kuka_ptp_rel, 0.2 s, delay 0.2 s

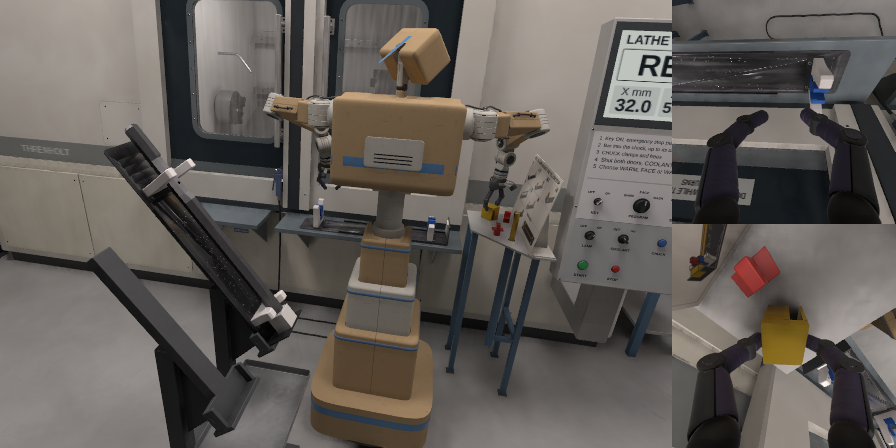R joints 91 51 -124 79 -52 7 -14, 415 -431 856, 6 6 -100, -70 71 0, 42, tips 0 -30 146, 0 29 146. L joints 90 57 -119 130 -52 -36 63, 346 300 897, 37 -7 -93, 0 100 -8, 37, tips 0 28 146, 0 -26 147. Torso joints 566. Base. Camera -1495 -82 1525, 90 17 -40, 20 -98 4

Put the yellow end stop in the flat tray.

R: PTP_REL {A1 1.86, A2 0.77, A3 0.37, A4 1.38, A5 -1.85, A6 0.13, A7 0.22}
R: GRIP(26.8)
L: GRIP(37.0)
